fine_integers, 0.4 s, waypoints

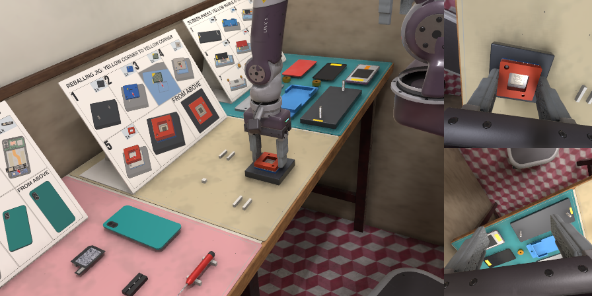R 311 -158 272, 0 0 -100, 0 100 0, 94. L 364 281 41, 0 0 -100, 96 27 0, 56. Base. Camera -209 881 570, 67 -54 -51, -67 -73 -11
31142,-15808,27235,-1,-31404,2,9400,36422,28147,4070,19025,24964,-45,5579,0,0,0

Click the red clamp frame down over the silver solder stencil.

31214,-15745,27219,0,-31403,16,9400,36435,28225,3772,19083,25025,-104,6583,10,-4,-3
